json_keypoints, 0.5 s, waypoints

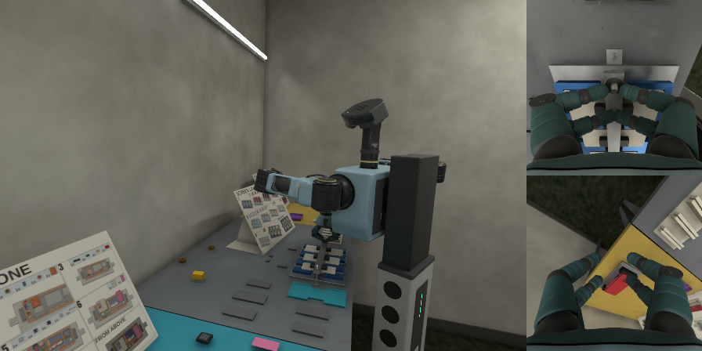R 314 -479 160, 16 -7 -99, 43 90 0, 34, tips 19 -25 131, 19 25 131, -19 25 131, -19 -25 131. L 257 -58 40, -1 0 -100, -88 -48 0, 11, tips 19 13 109, 19 -14 109, -19 -6 108, -19 6 108. Base. Camera -434 984 521, 72 -68 -15, -69 -73 2
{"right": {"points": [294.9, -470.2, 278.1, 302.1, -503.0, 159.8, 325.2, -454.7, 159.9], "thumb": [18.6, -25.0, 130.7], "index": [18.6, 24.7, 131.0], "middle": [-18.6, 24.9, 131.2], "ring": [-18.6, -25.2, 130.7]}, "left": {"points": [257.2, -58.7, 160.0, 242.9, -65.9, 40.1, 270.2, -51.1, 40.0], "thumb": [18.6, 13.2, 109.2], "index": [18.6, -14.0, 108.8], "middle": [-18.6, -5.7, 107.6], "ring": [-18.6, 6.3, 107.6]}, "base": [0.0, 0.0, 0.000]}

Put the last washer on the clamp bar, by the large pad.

{"right": {"points": [294.9, -470.2, 278.0, 302.1, -503.1, 159.8, 325.3, -454.6, 159.9], "thumb": [18.6, -24.7, 130.6], "index": [18.6, 24.4, 130.7], "middle": [-18.6, 25.2, 131.2], "ring": [-18.6, -25.5, 130.8]}, "left": {"points": [257.3, -58.4, 156.8, 248.0, -63.0, 36.9, 265.5, -53.5, 36.8], "thumb": [18.6, 12.2, 108.7], "index": [18.6, -12.5, 107.3], "middle": [-18.6, -5.2, 106.6], "ring": [-18.6, 4.8, 106.6]}, "base": [-0.1, 0.0, 0.000]}
